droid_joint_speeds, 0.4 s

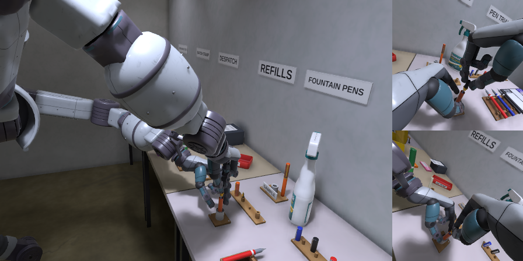R joints 31 135 -41 114 20 13 98, 552 -625 131, 7 1 -100, 99 11 7, 0, tips 22 44 153, 25 69 155, 9 56 79. L joints 105 -15 -91 78 41 -38 103, 555 -608 65, -31 -70 -64, -91 42 -1, 13, tips 21 -34 153, 23 -82 155, 8 -54 93. Torso joints 383. Camera 26 -1035 559, 66 66 -36, 72 -69 3

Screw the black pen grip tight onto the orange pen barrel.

[0.00, 0.00, 0.00, 0.00, 0.00, 0.00, 0.00, 1.00, 0.000, 0.000, 0.000, 0.000, 0.000, 0.000, 0.000, 0.000, 0.000, -0.04, -0.04, -0.01, -0.05, -0.03, 0.00, 0.00, 0.89, 0.000, 0.000, 0.000, 0.000, 0.000, 0.000, 0.000, 0.000, 0.000, 0.000]
